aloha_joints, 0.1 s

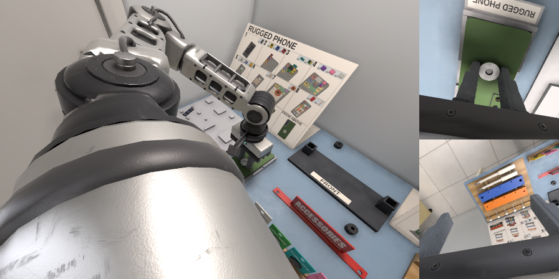R joints 1 130 43 99 -38 115 -143, 273 -297 521, 0 0 -100, 0 100 0, 110. L joints 72 79 -103 125 68 -67 63, 301 319 39, 0 0 -100, -21 98 0, 27. Torso joints 418. Base. Head 66 49. Camera 71 71 508, 26 60 -76, 92 -40 0
[1.262, 1.384, -1.802, 2.185, 1.194, -1.175, 1.095, 0.24, 0.010, 2.275, 0.742, 1.722, -0.658, 2.003, -2.494, 1.00, 0.418, 0.000, 0.000, 0.000, 1.158, 0.857]

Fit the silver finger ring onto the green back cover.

[1.260, 1.383, -1.803, 2.184, 1.192, -1.173, 1.096, 0.29, 0.010, 2.276, 0.743, 1.720, -0.657, 2.004, -2.494, 1.00, 0.418, 0.000, 0.000, 0.000, 1.156, 0.856]
